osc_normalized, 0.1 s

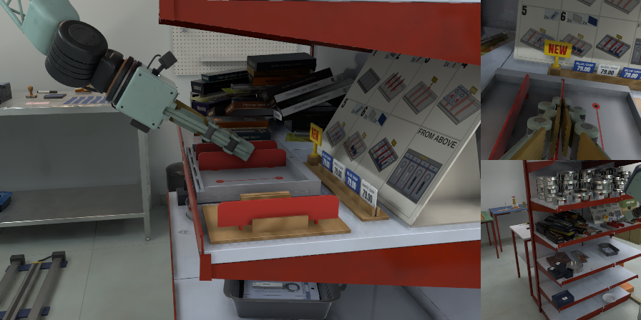R 897 -520 374, 85 -1 -53, -1 -100 0, 1. Base. Camera 745 -1328 599, 18 94 -29, 98 -18 0

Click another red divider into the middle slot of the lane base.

[0.000, 0.000, 0.000, 0.004, -0.002, 0.000, 0.87, 0.000, 0.000, 0.000]
